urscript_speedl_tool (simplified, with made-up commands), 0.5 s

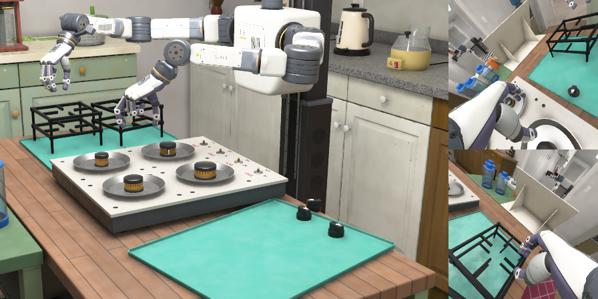R -521 453 2099, 10 98 -14, -66 -4 -75, 29, tips 15 25 124, 24 68 126, 6 68 125, -10 40 66, -21 39 60. L -226 476 1769, -3 100 6, 99 2 16, 70, tips 15 -4 124, 23 -89 126, 6 -89 125, -10 -40 66, -21 -39 60. Base. Camera 628, 0 30 95, 100 -1 0

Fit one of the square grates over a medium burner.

right: speedl(in_tool([-0.007, 0.005, 0.067, 0.01, 0.01, -0.02]), a=5)
right: rq_move(178)
right: set_thumb([0.000, 0.000, 0.000])
right: set_index([0.000, 0.000, 0.000])
right: set_middle([0.000, 0.000, 0.000])
right: set_ring([0.000, 0.000, 0.000])
right: set_little([0.000, 0.000, 0.000])
left: speedl(in_tool([0.198, -0.145, 0.017, 0.04, 0.08, -0.13]), a=5)
left: rq_move(68)
left: set_thumb([0.000, 0.000, 0.000])
left: set_index([0.000, 0.000, 0.000])
left: set_middle([0.000, 0.000, 0.000])
left: set_ring([0.000, 0.000, 0.000])
left: set_little([0.000, 0.000, 0.000])
set_base([0.000, 0.000, 0.000])
